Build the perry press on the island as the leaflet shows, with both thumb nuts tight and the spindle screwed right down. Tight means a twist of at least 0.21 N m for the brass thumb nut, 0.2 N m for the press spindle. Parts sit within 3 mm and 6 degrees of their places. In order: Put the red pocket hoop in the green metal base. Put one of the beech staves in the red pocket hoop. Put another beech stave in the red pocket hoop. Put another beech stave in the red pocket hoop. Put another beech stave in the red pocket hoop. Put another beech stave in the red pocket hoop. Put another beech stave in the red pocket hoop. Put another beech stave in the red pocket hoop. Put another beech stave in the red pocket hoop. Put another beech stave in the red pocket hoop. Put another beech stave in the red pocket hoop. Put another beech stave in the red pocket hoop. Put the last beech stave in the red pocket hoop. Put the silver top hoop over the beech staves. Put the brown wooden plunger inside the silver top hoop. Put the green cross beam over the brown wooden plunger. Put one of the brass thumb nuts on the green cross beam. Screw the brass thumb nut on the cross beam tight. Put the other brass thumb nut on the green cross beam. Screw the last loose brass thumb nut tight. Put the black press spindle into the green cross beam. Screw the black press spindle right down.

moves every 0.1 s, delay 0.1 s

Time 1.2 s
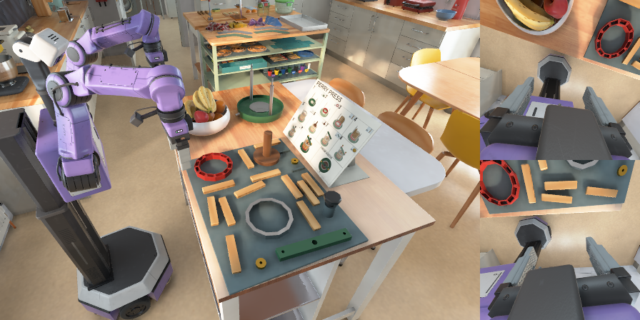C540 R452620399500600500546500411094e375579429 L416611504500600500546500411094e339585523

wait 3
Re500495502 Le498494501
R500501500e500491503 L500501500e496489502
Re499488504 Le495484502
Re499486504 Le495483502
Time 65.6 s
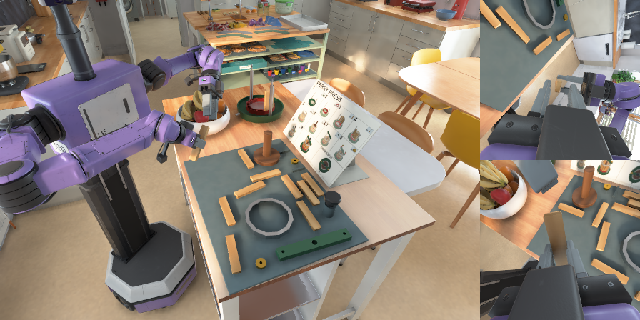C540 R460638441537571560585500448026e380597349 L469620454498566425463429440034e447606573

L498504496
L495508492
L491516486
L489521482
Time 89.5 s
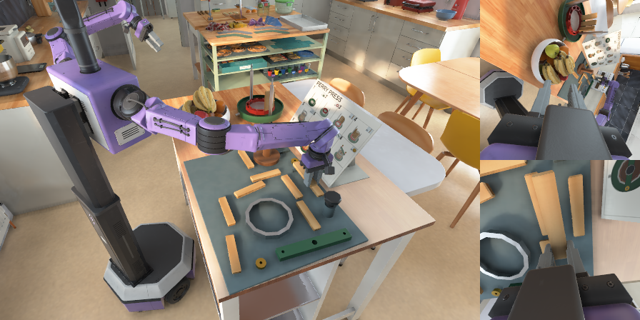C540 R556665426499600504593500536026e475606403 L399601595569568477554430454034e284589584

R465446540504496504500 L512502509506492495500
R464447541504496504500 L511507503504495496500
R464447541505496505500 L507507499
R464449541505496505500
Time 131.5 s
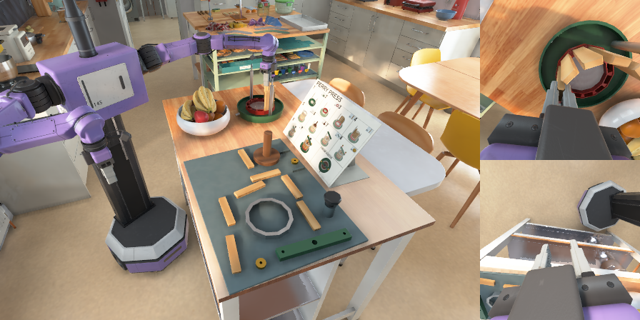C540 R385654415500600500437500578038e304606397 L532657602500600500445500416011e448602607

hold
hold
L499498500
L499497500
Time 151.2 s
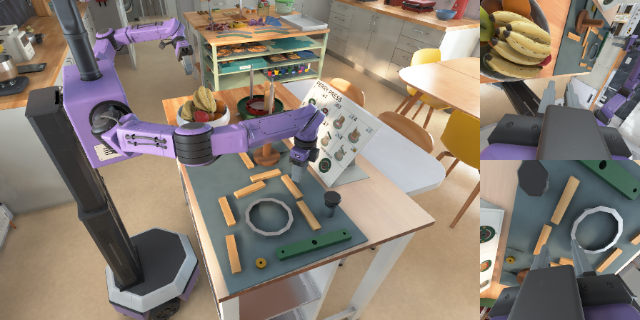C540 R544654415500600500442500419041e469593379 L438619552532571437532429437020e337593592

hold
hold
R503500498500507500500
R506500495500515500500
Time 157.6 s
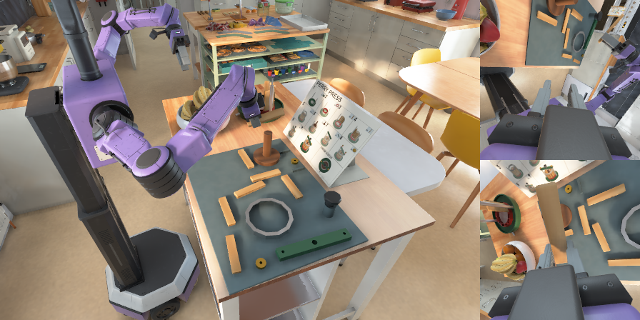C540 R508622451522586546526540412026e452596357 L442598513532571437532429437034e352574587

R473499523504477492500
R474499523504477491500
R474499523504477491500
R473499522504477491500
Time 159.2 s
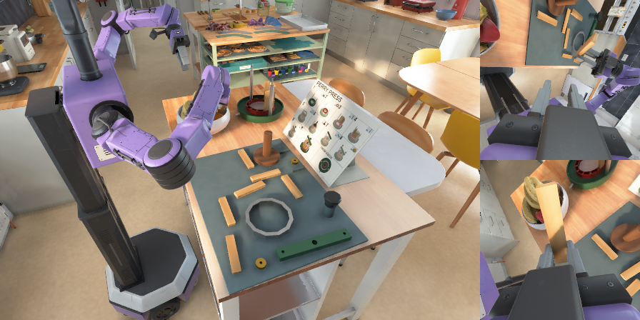C540 R471620481489572568597521493026e457594362 L442598513532571437532429437034e352574587

R473500520504477491500
R472500520504477491500
R472499520504477492500
R474499519504479492500
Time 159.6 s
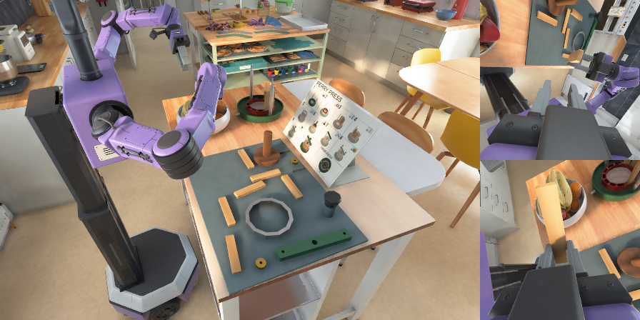C540 R462621487479571567598511519026e462591368 L442597513532571437532429437034e352574587

R476500517503481493500
R482500513503485495500
R488500508502490497500
hold
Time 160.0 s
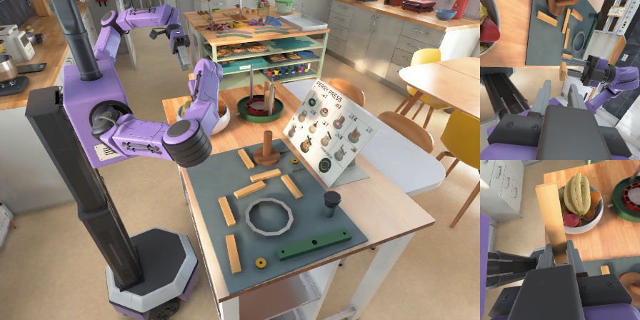C540 R454621493470571564591502542026e466589375 L442597513532571437532429437034e352574587

hold
hold
hold
hold
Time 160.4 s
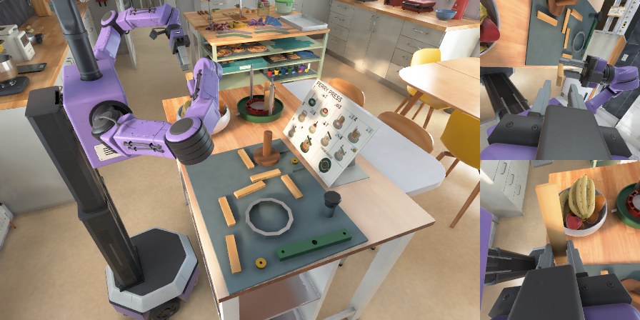C540 R452620494468571563589500545026e466589376 L442597513532571437532429437034e352574587

L502504497
L504508492
L507516485
L509521481
L509520482
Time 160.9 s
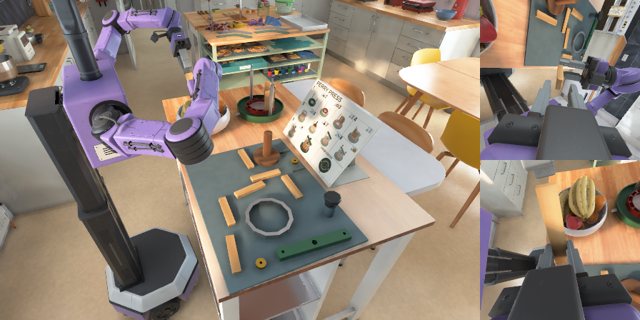C540 R452621494468571563589500545026e466589376 L444601510532571437532429437034e354574587

L507514487
L503507493
L501503498
hold
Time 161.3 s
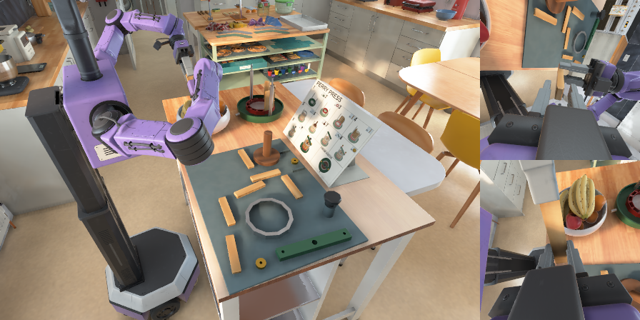C540 R452621494468571563589500545026e466589376 L446605506532571437533429437034e358573586

hold
L500500500500500500466
hold
hold
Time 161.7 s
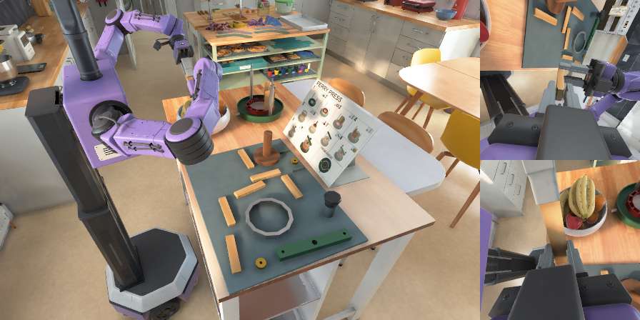C540 R452621494468571563589500545026e466589376 L446606506532571437532429437011e358573586

hold
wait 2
R500499500500500499514
R500500500500500499512
hold
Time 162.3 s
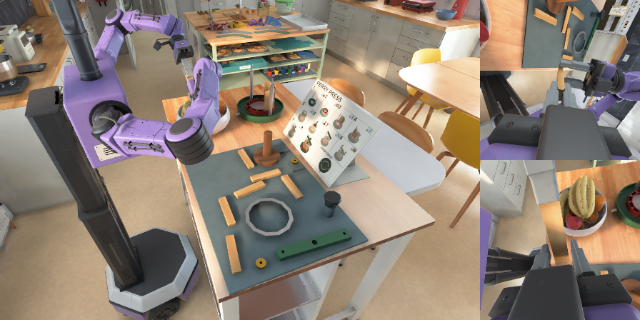C540 R452620494468571563589500545040e466589376 L446606506532571437532429437011e358573586

R499500500
R500499500
R501497498
R505493493 L499499501
R512486484499500500500 L498498504501499500500
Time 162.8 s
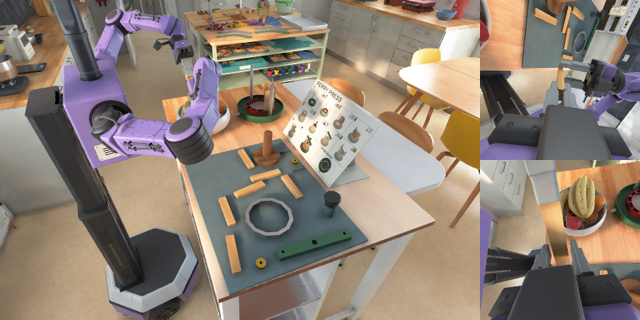C540 R452620494468571563589500545038e466589376 L446606506532571437532429437011e358573586

R523484476496500499500e493503487 L493496514503498502500
R536487470493501497500 L485495529506495505500
R547494468490501496500 L478496545510493509500
R556499466487502494500 L472499557513490511500e469505503
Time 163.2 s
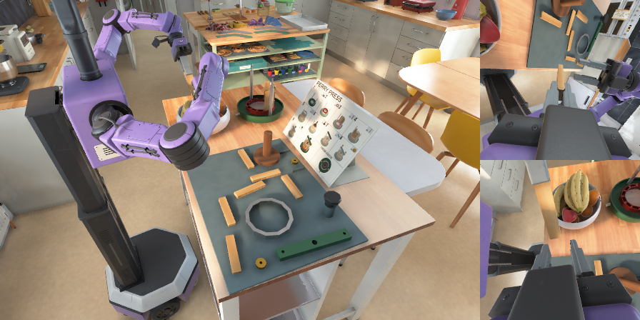C540 R461616486470574560589500545038e464589372 L443604512532574441537433436011e355573586

R560501465486502494503 L470501564515489513500e469507503
R563502464485502493500 L468503567516488514500e472508502
R564503464485502493500 L468503567517488515500
R564505463484502493500 L468502567517488515500
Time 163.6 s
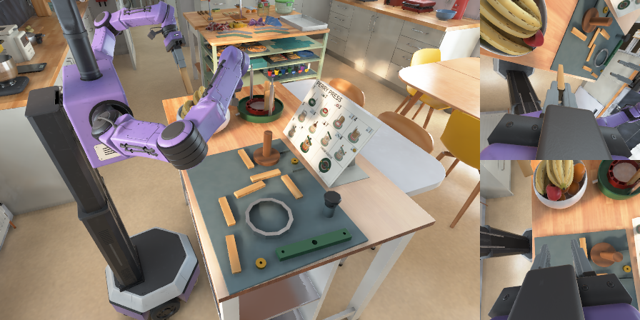C540 R481616475476584548590501543041e463588371 L433605533527586457553450432011e344575587

R563511464485502493500 L468502565517488515500
R561522465485502493500 L469502564517488514500e486508501
R557535467486502494500 L470506560516488514500e489512503
R553545469487502494500 L473512555515489513500
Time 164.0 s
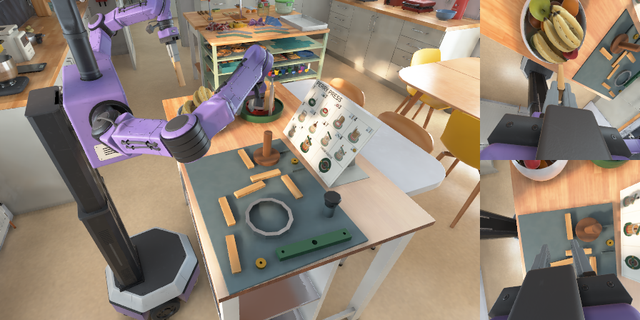C540 R501620463484593534591501541041e465586375 L423605554517596477569472433011e337577587

R550551470488502494500e509513509 L477521547513490512500
R549553471488502494500e510516510 L481529538512491511500
R548554471489502494500 L486532527511493509500
R547554472489502495500 L491529516509494507500
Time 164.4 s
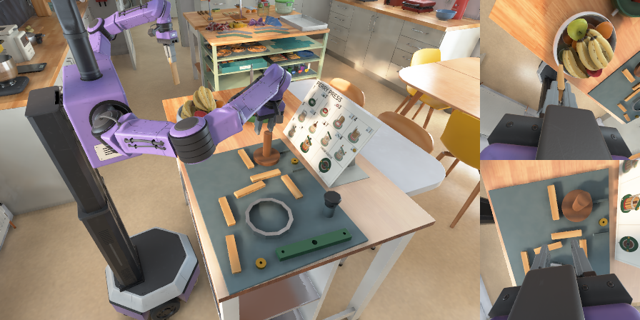C540 R518636453490597521592501539041e468590378 L415612569506600493579491439011e334582588

R547554472489502494500 L495521508506496505500
R548554472488502494500 L498512503
R546555473489502494500
R542558475490501495500
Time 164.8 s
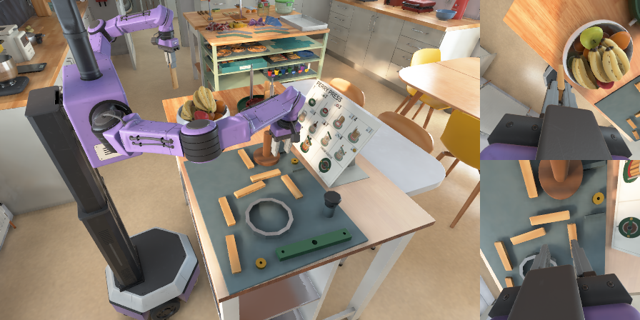C540 R534654444495599509593501537041e472594384 L413619572500600500582500442011e333583589

R533558480492501495500e510523522
R522554487e508525517
R511542493
R505526497
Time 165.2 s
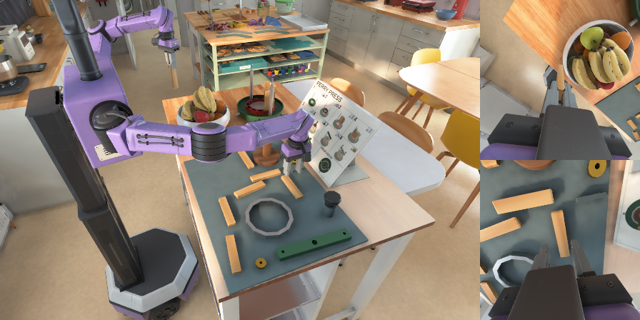C540 R545674437499600501593501536041e475603392 L414620572500600500582500442011e333583589

R501513499
R500505500
hold
R500501500499500500500
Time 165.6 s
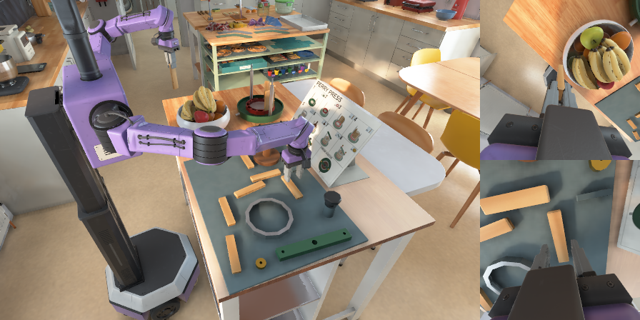C540 R545677437500600501593500536041e476604393 L413619572500600500582500442011e333583589

hold
hold
R500503498
R500508497
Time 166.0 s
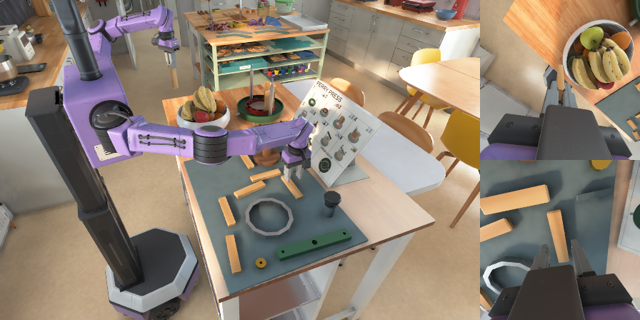C540 R545678437500600500593500536041e476604393 L414620572500600500582500442011e333583589

R500518497
R500526498
R500528499
R500524500
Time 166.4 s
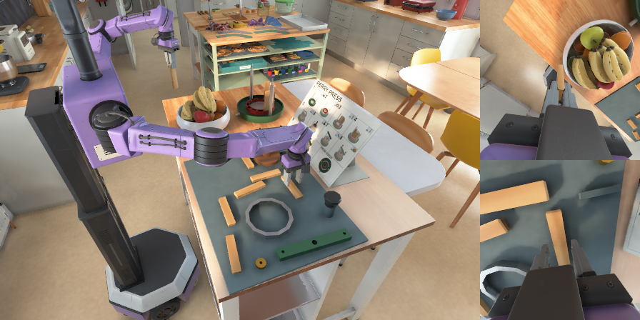C540 R545684436500600500593500536041e476606394 L413619572500600500582500442011e333583589

R500514500
hold
hold
R500500500
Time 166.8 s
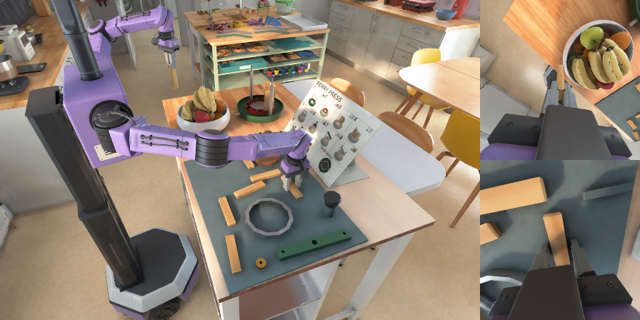C540 R545689436500600500593500536041e476609395 L413619572500600500582500442011e333583589

R500500500500500500460
hold
hold
hold
hold
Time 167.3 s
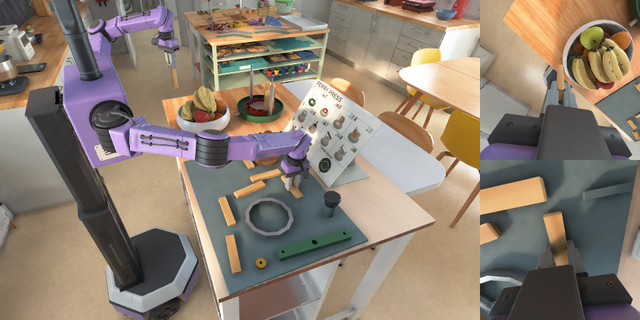C540 R545689436500600500593500536026e476609395 L413619572500600500582500442011e333583589

hold
R500492500 L504492501
R499482500501500500500 L509482503
R493464503503500501500 L517464505
R484450507505500502500e493480477 L524451506
R473442513509499504500e490481470 L525448505
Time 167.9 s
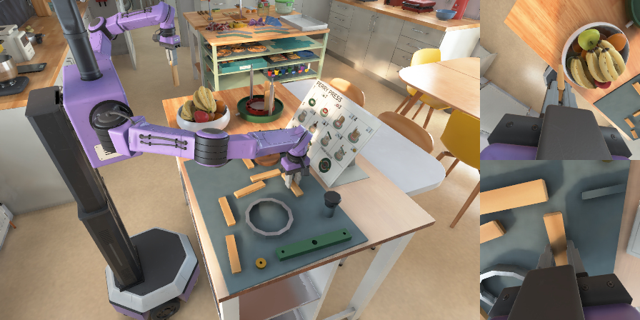C540 R545684436500600501593500536026e476606393 L416615573500600500582500442011e336579588

R462442518512498506500 L521455504
R454445522515498508500 L514469503e516481491
R448448525517497509500 L508482503e511490495
R442456528519497510500 L504492502e506497498
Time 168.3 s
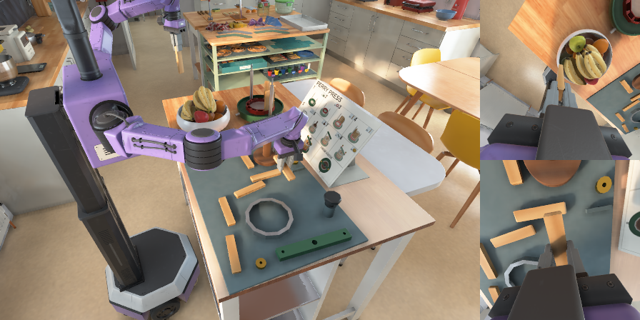C540 R534665441495599513593499537026e472600382 L424599575500600500582500442011e343568584

R437465530520497510500
R433478532522497511500
R431487532523496511500
R430493532523496511500
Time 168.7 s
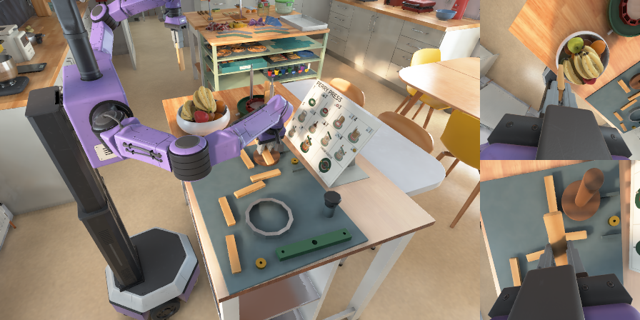C540 R514652451485593534592500540026e465599371 L425597575500600500582500442011e345567583

R431495532523496511500
R438496529521497510500
R447496525518497509500
R464497517512498506500
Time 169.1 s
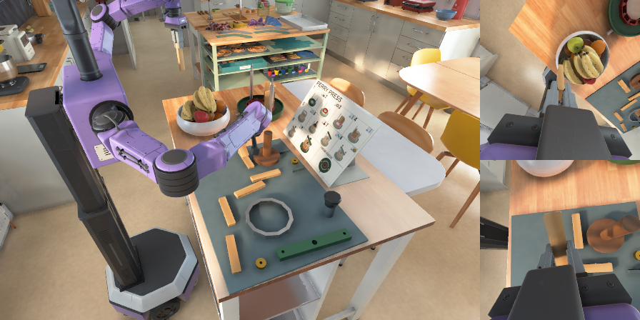C540 R492650461473579555590500544026e459602362 L425597575500600500582500442011e345567583

R479498509507499504500
R491499504
R497500501
hold
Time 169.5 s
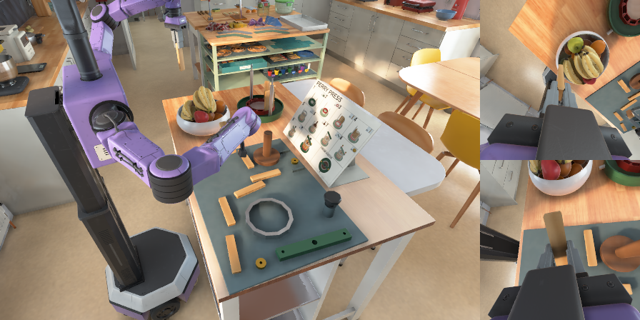C540 R482650466468571563589500545026e456604360 L425597575500600500582500442011e345567583

hold
B500500499
B500500495
B500500488
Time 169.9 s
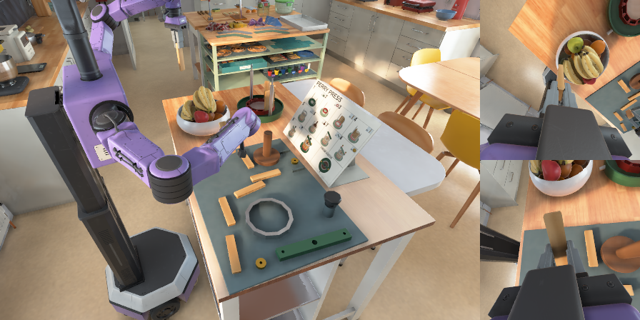C540 R482650466468571563589500545026e456604360 L425597575500600500582500442011e345567583

B500500480
B500500473
L501499499 B500500467
R500500499 B500500460
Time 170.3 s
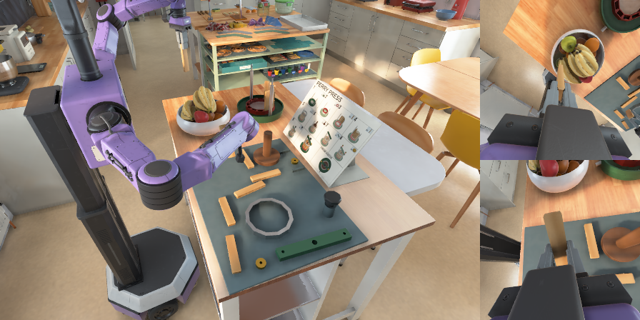C540 R482650459472571565592500540026e451604355 L432597571500600500578500437011e351567584

B500500454
R500500499 B500500449
L500500499 B500500444
B500500438
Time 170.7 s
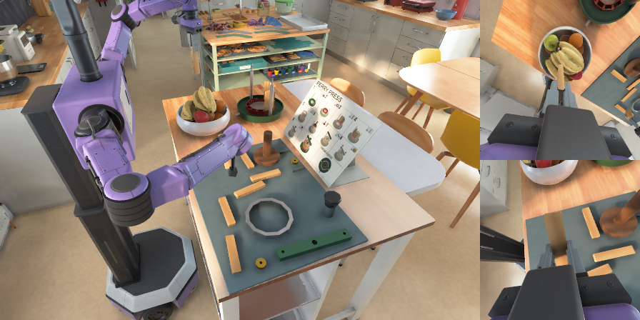C540 R481650442481571568596500527026e437604345 L446597561500600500569500427011e367567584

L500500499 B500500433
B500500429
R499499499 B500500425
L500499499 B500500421
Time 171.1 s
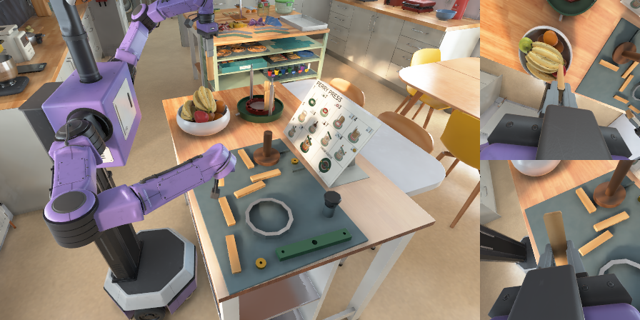C540 R475650416496571570600500505026e407604330 L467597539500600500551500414011e397567579

B500500418
B500500416
B500500414
B500500412
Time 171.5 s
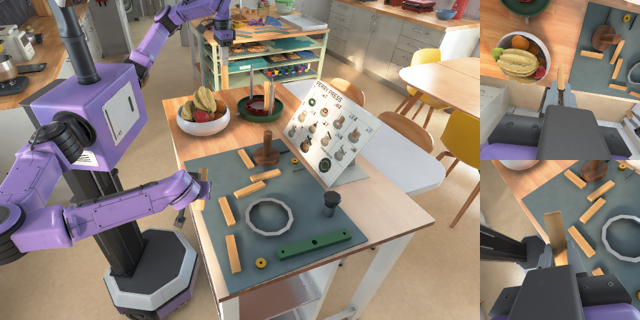C540 R463650393511571570599500484026e384604324 L481597516500600500532500405011e418567571

B500500410
B500500410
B500500410
B500500411
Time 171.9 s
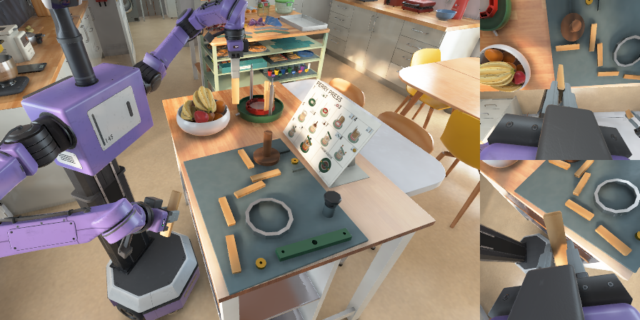C540 R443650370528571565591500460026e349604323 L492597483500600500507500400011e444567553

R499500500 B500500411
B500500413
B500500415
R500500500 B500500418
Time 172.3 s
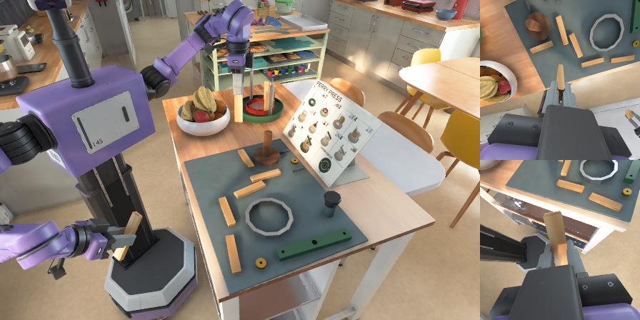C540 R418650352544571555578500438026e315604330 L494597450500600500482500402011e465567529

B500500421
B500500425
B500500429
L500500501 B500500433
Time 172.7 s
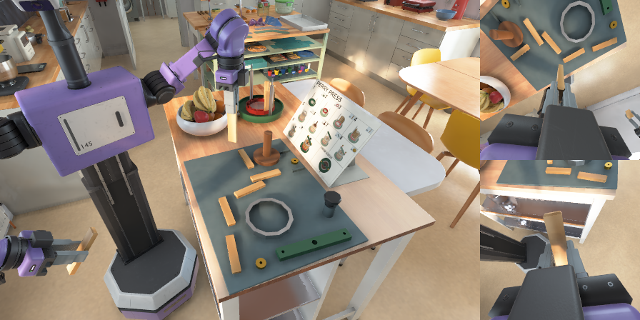C540 R393650342555571544563500422026e287604344 L488597421500600500460500408011e479567504

B500500438
B500500443
R501500501 B500500449
B500500455
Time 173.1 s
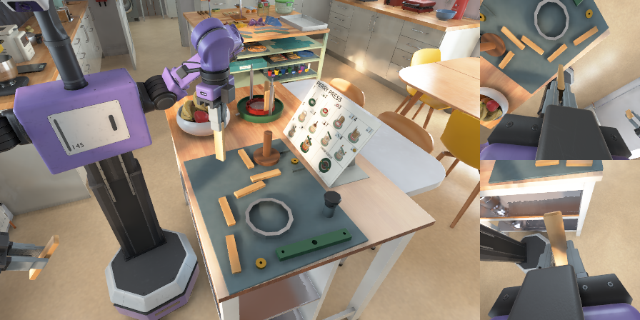C540 R372650339562571534548500412026e267604360 L480597399500600500445500417011e485567482

L501500501 B500500461
B500500467
B500500474
R501499500 B500500480
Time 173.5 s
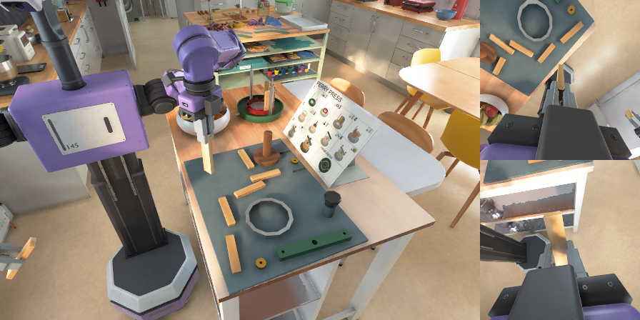C540 R359650338565571527538500408026e257604372 L473597387500600500436500423011e487567467

B500500487
L501500502
B493500499
B479500500
